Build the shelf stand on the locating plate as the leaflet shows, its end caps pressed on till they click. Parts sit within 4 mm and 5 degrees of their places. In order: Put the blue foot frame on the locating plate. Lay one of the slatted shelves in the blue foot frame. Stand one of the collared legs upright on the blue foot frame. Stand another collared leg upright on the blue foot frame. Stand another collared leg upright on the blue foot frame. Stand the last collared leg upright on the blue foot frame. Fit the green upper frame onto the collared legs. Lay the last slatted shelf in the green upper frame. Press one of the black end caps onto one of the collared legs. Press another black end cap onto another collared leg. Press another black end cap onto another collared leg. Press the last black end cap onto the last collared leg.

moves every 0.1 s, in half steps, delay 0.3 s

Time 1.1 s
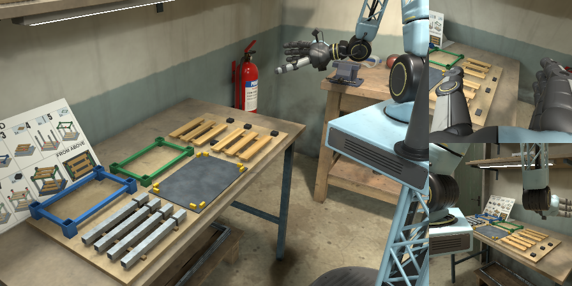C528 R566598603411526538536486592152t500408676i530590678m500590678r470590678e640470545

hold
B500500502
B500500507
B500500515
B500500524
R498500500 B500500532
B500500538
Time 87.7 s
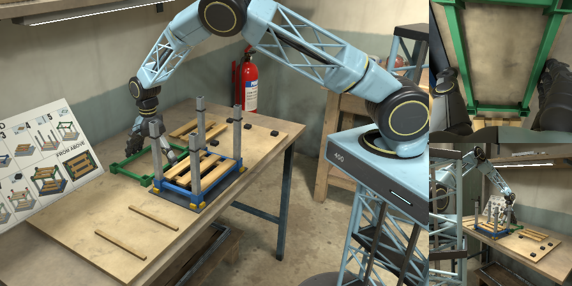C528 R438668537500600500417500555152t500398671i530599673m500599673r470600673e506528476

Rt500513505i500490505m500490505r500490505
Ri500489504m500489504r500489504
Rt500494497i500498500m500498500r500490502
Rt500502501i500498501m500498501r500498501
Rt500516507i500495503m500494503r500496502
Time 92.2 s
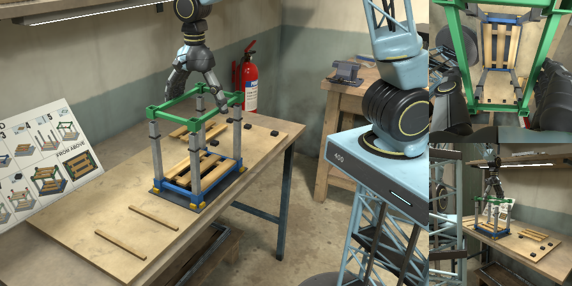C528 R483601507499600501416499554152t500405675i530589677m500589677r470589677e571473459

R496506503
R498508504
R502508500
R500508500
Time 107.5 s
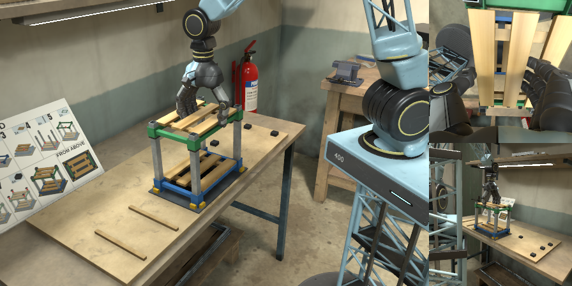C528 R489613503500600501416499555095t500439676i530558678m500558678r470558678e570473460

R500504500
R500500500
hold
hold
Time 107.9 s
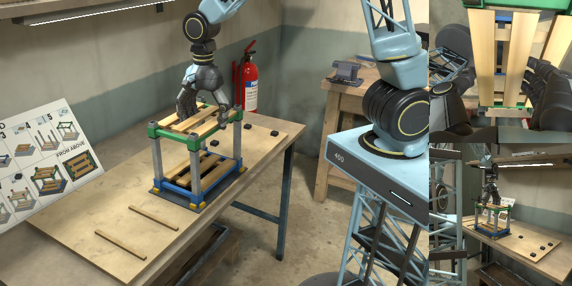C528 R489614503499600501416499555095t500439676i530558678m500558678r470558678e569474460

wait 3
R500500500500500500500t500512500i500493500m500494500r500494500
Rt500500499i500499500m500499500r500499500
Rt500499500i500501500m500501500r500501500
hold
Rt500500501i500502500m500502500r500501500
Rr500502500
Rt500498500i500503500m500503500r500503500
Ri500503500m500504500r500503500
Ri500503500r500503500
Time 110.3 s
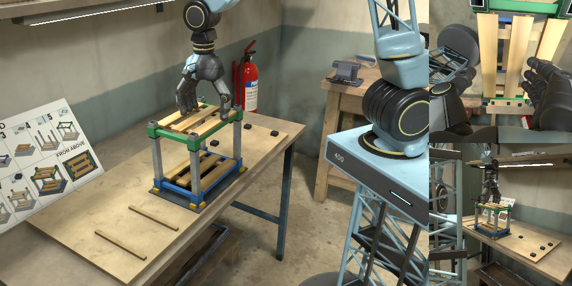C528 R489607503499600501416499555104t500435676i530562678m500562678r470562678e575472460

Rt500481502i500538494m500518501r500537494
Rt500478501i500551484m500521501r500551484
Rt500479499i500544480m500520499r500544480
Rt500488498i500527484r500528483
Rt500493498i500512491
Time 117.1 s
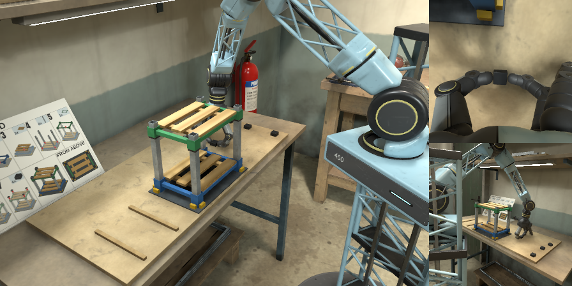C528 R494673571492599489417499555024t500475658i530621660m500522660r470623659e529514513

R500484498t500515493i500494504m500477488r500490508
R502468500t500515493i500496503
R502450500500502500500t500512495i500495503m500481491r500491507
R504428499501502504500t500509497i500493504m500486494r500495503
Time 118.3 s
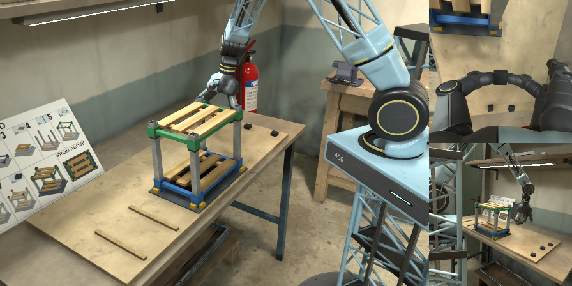C528 R498636567475597495419482556021t500477657i530600674m500521659r470605672e555486496

R468416419509502509500t500507497m500488494
R460434416507500505500t500506498m500490495r500498501
R452452417506500501500t500507497m500488494r500499500
R450464419506500499500r500499500
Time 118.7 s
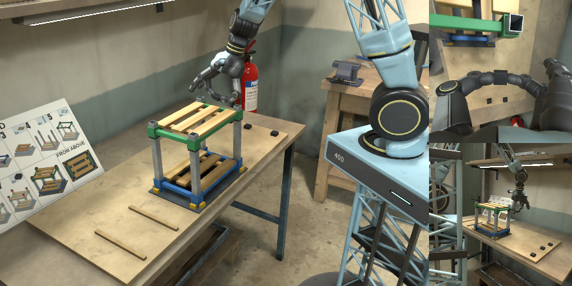C528 R496614555463593502423468556021t500476657i530595676m500521659r470602674e574473481

R446474416504500497500
R442480416503500494500t500509496m500485493r500497501
R433488411499500490500t500510495m500483491r500497501
R426494404496498487500t500512495i500501499m500481490r500497501
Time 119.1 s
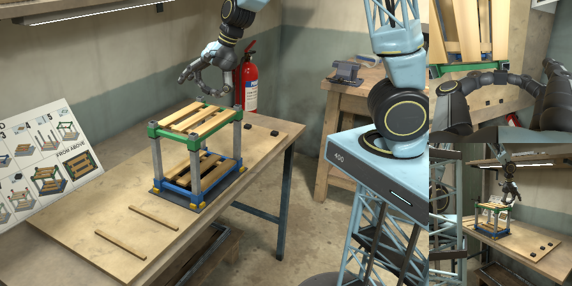C528 R487605537463593507424465554021t500476657i530594677m500521659r470600674e581470471

R418504399494498485500t500513494m500479488r500497501
R414510400492498485500m500478488
R416518404488498484500
R420522413486498484500
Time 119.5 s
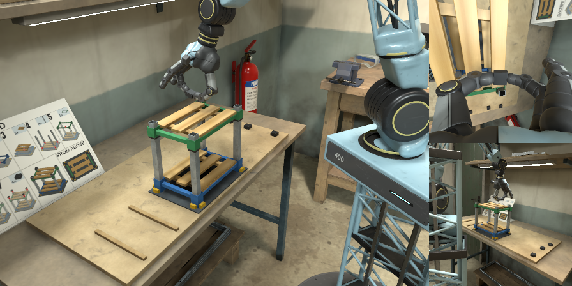C528 R473602518470595506421472554020t500477657i530594677m500521659r470596676e573472464

R436522433486498486500
R450518449487498488500
R468514470491498493500
R480510481t500512494i500499501m500480489
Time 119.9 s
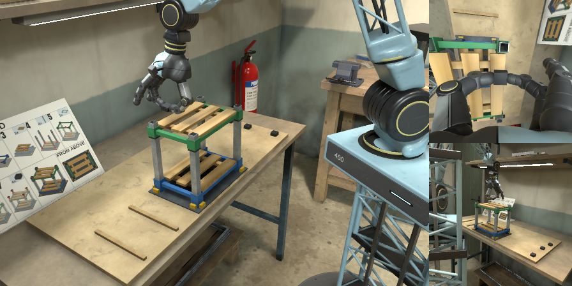C528 R456606498482598498418486555020t500477657i530595676m500521659r470595676e557479459

R493506491t500510496m500482491r500499501
R498502498498500502500t500507497i500497501m500488494r500497501
Rt500504498i500498501m500491496
R500500502i500499500r500499500
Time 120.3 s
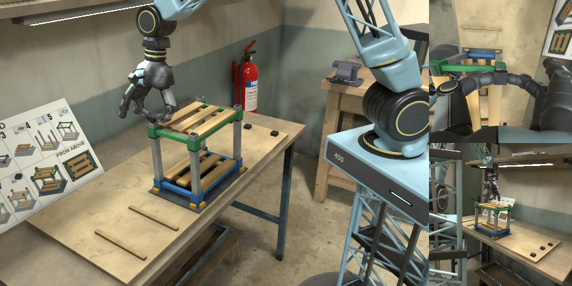C528 R450609492487599493417493555020t500477657i530595676m500521659r470595676e551482459

Rt500505498i500501500
hold
hold
hold
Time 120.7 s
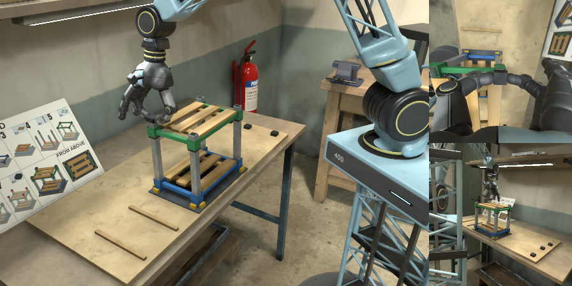C528 R450609492487599492417493555021t500476657i530593677m500521659r470592677e551482459

R502504502499500496500i500501499m500490495r500502500
R501508504497502492500
R499512504497502492500
R498512502
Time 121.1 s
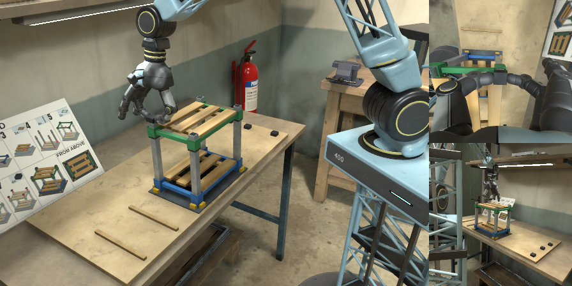C528 R450609492487599491417494555021t500476657i530594677m500521659r470593677e550483459

R500510500
R502510500
R500512500
R500512500
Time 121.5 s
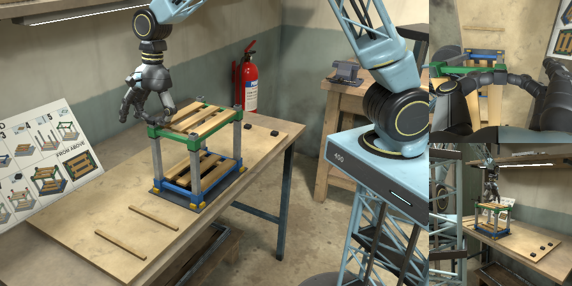C528 R450612492491599490417498556021t500476657i530594676m500521659r470595677e547485460

R500512500
R500514500t500507497m500488495
R500516500t500509496m500485493
R500520500t500510496m500483492
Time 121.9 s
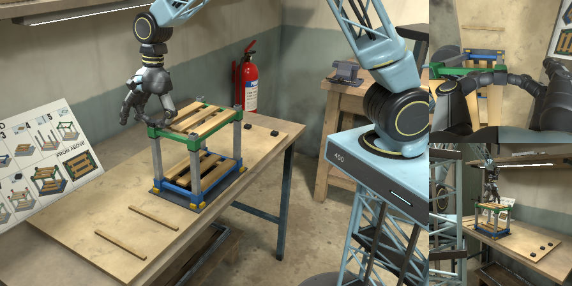C528 R450614492491599490417498556021t500476657i530594676m500521659r470595677e546485460

R500522500t500511496m500481491
R500500500t500514495m500477490
hold
Rt500514494m500478489
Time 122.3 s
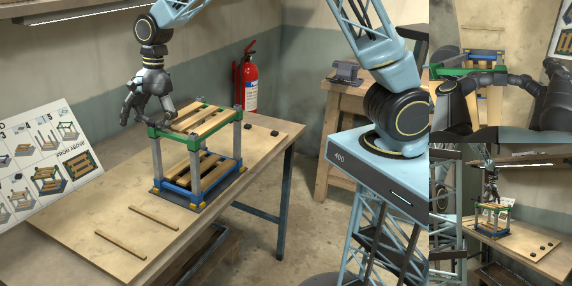C528 R450615492490599490417497556020t500477655i530594676m500521657r470595677e546485460

Rm500477488
hold
hold
R500502498
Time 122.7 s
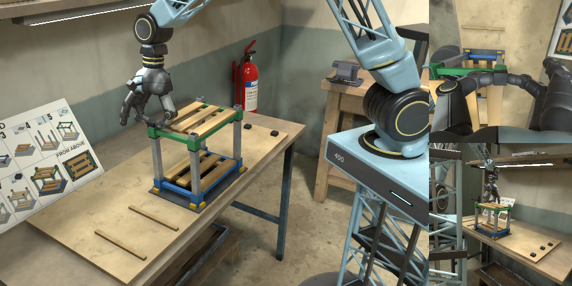C528 R450614492491599490417498556020t500477656i530594676m500521658r470595677e546485460

R500500498
R500498500
R500498500t500513494m500478489r500499500
R500498500t500510495i500497501m500483492r500498500
Rt500507497i500495502m500489495r500497501
Rt500506498i500498501m500490496
Rr500501500
Ri500502499
hold
Rt500505498m500492497
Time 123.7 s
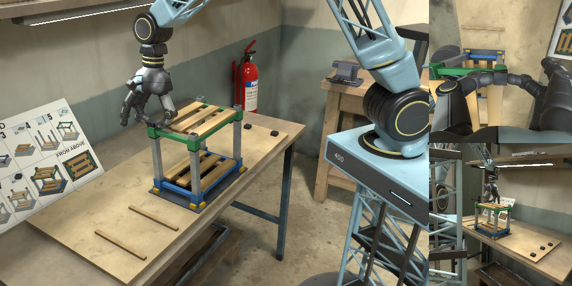C528 R450614492491599490417498556021t500476657i530592677m500521659r470593677e547485460

Rt500502499m500497499
Rt500499500i500499501m500500501r500499500
Rm500501500
Rt500499500
Rt500499500m500501500
Rt500497500i500502499m500503500r500502499
Rt500494500i500512494m500506500r500512494
Rt500494500i500520490r500521489
Rt500497500i500521488m500503500r500520489
Ri500518488r500518488
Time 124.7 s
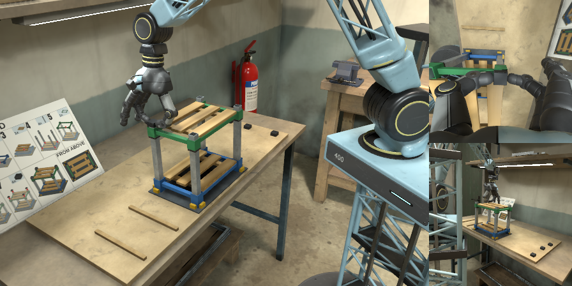C528 R450614492491599490417498556027t500474657i530593677m500524660r470593677e547485460

Ri500512491r500513490
R500498500i500510492r500509492
R502486502t500500501r500506495
R507476505502500502500
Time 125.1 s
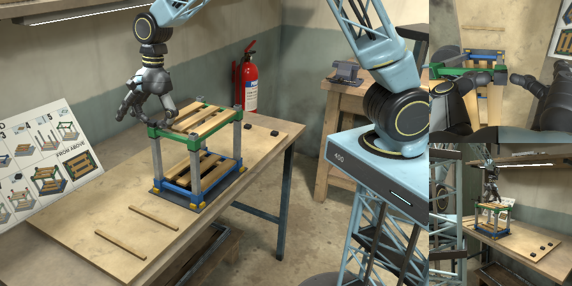C528 R450614492491599490417498556035t500470657i530616664m500528660r470617664e546485460

R523470521505500509500i500502498
R541470540510500515500
R564470565516502520500
R578472581519502525500
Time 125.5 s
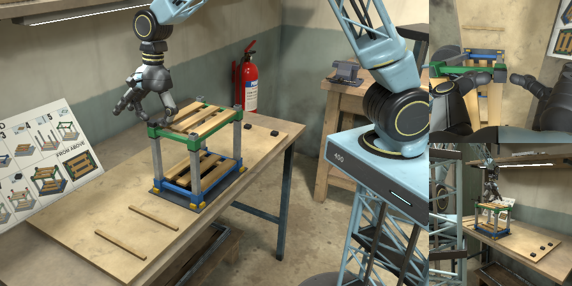C528 R451611493490599491417496556035t500469658i530624658m500528660r470625657e551482460

R585476594521502525500
R585480604521502523500
R579488609518502516500
R574496614517502512500
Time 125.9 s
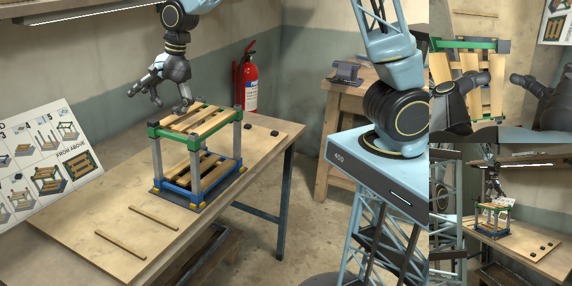C528 R464605508474596502420477555035t500469658i530625657m500528660r470625657e570473463

R565508619513502506500
R557518622510504499500
R549528623507504493500
R542536624505504489500
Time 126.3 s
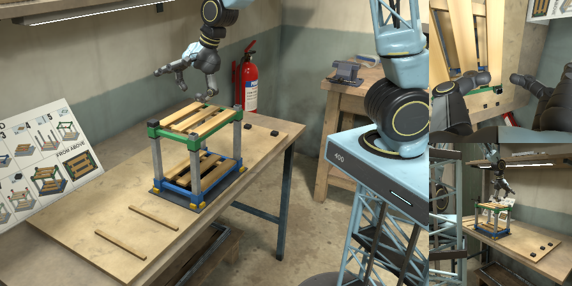C528 R480602531462591515424460552035t500469658i530625657m500528660r470625657e581470469

R541544622502502486500
R537550622498502486500
R537558620496504485500
R535562617494504483500
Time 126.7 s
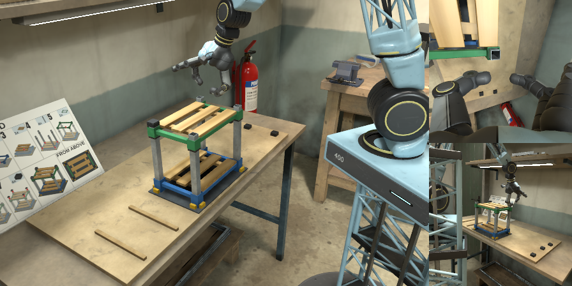C528 R490609558467593519423462552035t500469658i530625657m500528660r470625657e571474479

R534568613492502483500
R534572611492502485500
R534576609492504485500e434576590
R535578607490504485500e438584593
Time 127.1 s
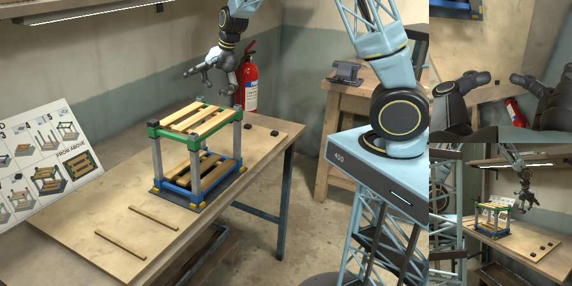C528 R498621583479597515420474555035t500469658i530625657m500528660r470625657e556485496

R531584601490502487500e447590596
R532588595489502489500
R529588584491502489500
R525588572493502491500
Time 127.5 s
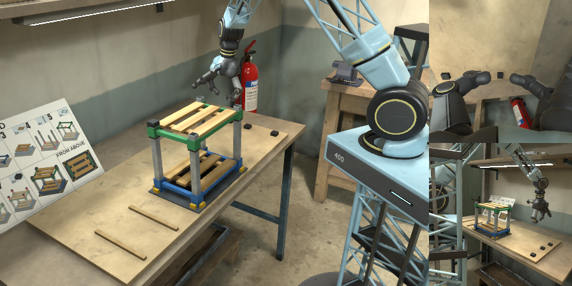C528 R505637605491599508419488558035t500469658i530625657m500528660r470625657e543503516

R516580550495500493500
R510566530497500496500
R504544513
R502530502
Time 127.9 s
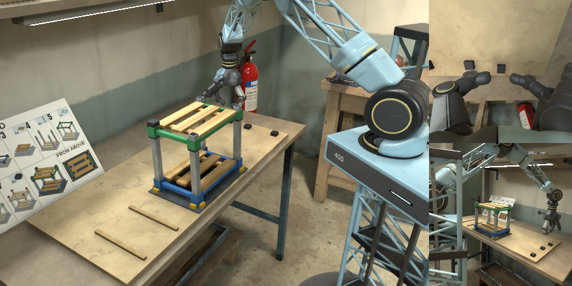C528 R511656622499600500419499559035t500469658i530625657m500528660r470625657e538522533

R502514500
hold
hold
hold
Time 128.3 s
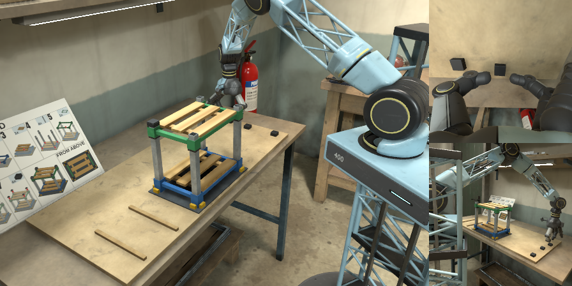C528 R511665625500600499419501559035t500469658i530625657m500528660r470625657e536527537

hold
R500512500
R502526502500502500500
R504534502
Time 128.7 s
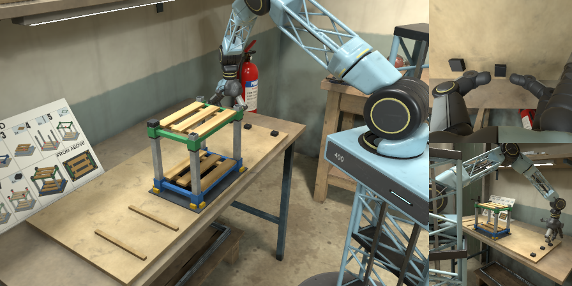C528 R512666625500600500419500559035t500469658i530625657m500528660r470625657e537527537

R502528502
R502522500502500500500
R500516498
R500510498
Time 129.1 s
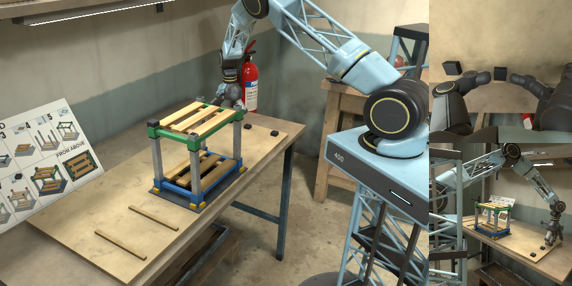C528 R512671626500600500420500560035t500469658i530625657m500528660r470625657e536530539

Rm500500501
R500502500
hold
Rt500502500m500499501
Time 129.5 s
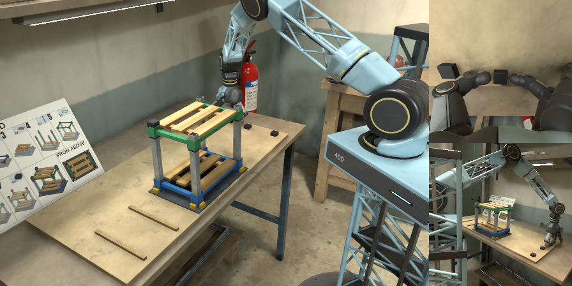C528 R512673626500600500420500560035t500470658i530625657m500528659r470625657e535531539

Rt500505500m500496501
Rt500508500m500492501
Rt500503500m500497500
Rt500505497i500496503m500491496r500498502
Rt500510495i500493506m500483491r500494505
R500500500t500515492i500493506m500476486r500491508
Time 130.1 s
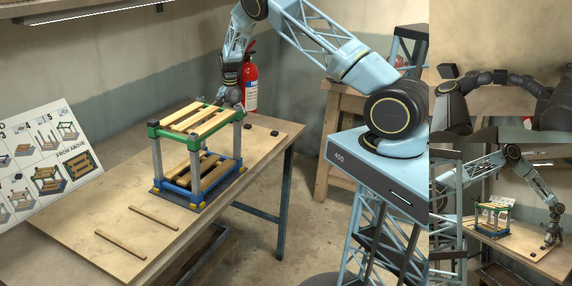C528 R512673626500600500420500560025t500475658i530625657m500523660r470625657e535531539

R500490500i500492506m500479488r500492507
R500478498t500515493i500492506m500478488r500492506
R501460496500500500500i500492506r500492506
R497444490504500502500i500492505m500477488r500494504e502462470
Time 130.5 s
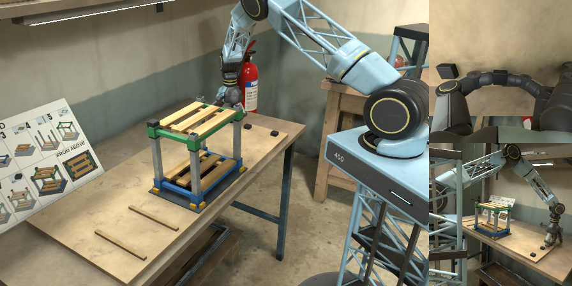C528 R512673626500600500420499560020t500477656i530619662m500520658r470618663e536531539

R492430467509500507500i500492505r500498501e501434442
R486424440517500512500i500492505e514408421
R482424423520498517500i500492505e531394413
R482432417522498517500i500492505e543398417
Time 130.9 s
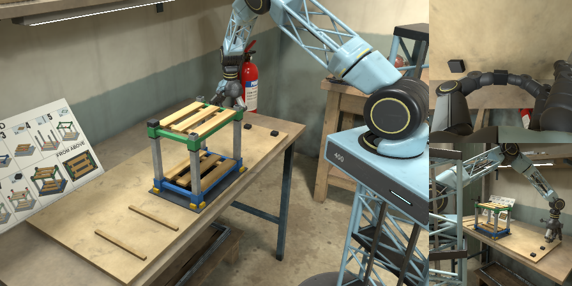C528 R511663623497600503420496560020t500477656i530609669m500521658r470606672e536522532

R481436415520498517500i500491504r500504497e553404420
R479434411518498516500e560410423
R479430409516498516500e565416422
R479422409514498516500i500498501e567422418
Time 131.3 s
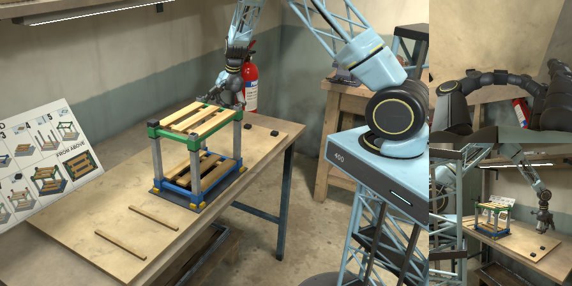C528 R507648606485597519421476557020t500477656i530600674m500521658r470603673e545500515

R479418409510498513500e564432413
R481420415505498511500e551444414
R481428427e538460422
R480440439496498499500e525472433
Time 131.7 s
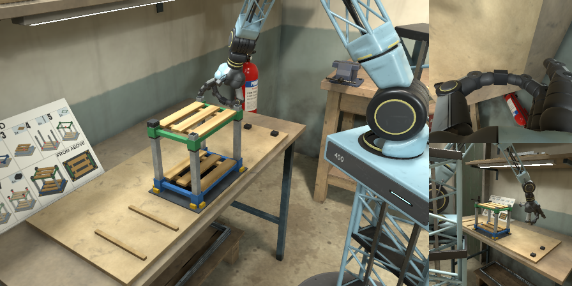C528 R503631587473592529424461552020t500477656i530595676m500521658r470601674e559484498

R481450445492498497500e514482441
R479456447491500495500
R475460444491500493500
R466462437487500488500
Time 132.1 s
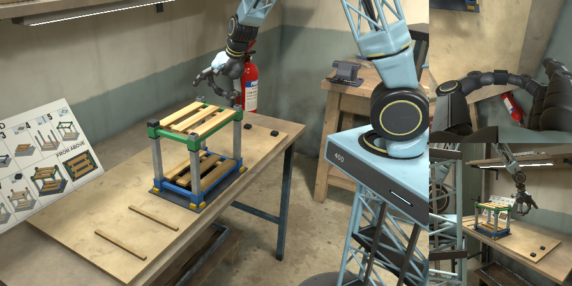C528 R499618573471592527424461552020t500477656i530595676m500521658r470601674e566477483

R459464428484498484500
R452472419480500479500
R448480419479500475500
R454490432481500477500
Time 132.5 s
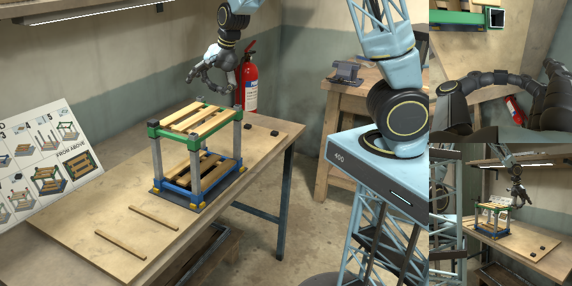C528 R493610559478596519421471555020t500477656i530595676m500521659r470601674e566476473

R464500449484500482500
R480508469489500489500
R490512485
R495508495
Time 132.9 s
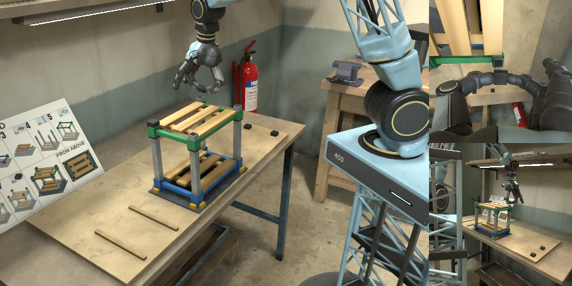C528 R484607545493600507419490557020t500477656i530595676m500521659r470601674e557479468

hold
hold
hold
hold
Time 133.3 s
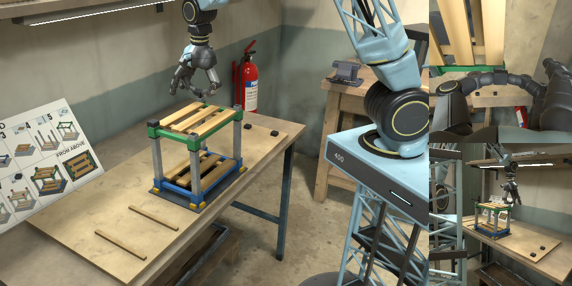C528 R483609542495600505418493557020t500477656i530595676m500521659r470601674e555480468

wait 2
R500502500498500500500
R502506500494498497500
R504508502491496493500
R502510502493496495500
R500512500
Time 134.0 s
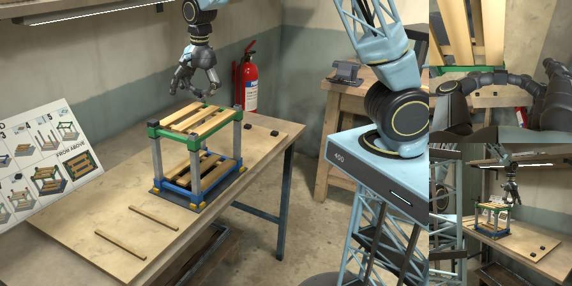C528 R483609542496600503418495557020t500477656i530595676m500521659r470601674e554481469

R502512500
R502512500
R500512500
R500510500
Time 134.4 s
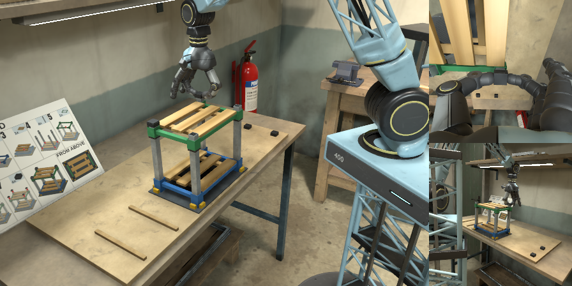C528 R483612543498600500417499556020t500477656i530595676m500521659r470601674e552482471

R500510500
R500512500
R500514498
R500516498
